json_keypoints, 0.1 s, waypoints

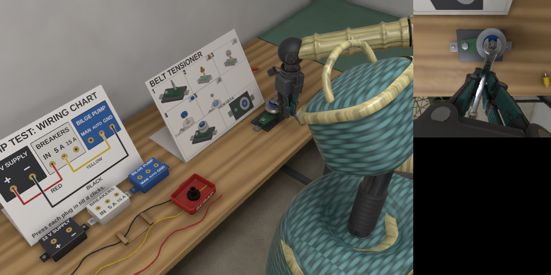R 596 -439 934, 0 -1 -100, -17 -99 1, 13. Base. Camera -140 438 1874, 59 -42 -69, -63 -78 -6
{"arm": {"points": [596.4, -438.3, 1053.9, 598.6, -423.0, 933.7, 593.1, -455.8, 934.0]}, "base": [0.0, 0.0, 0.000]}

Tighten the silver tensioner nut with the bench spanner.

{"arm": {"points": [602.3, -421.6, 1055.2, 605.6, -412.2, 935.2, 597.5, -430.8, 935.3]}, "base": [0.3, 0.0, 0.001]}
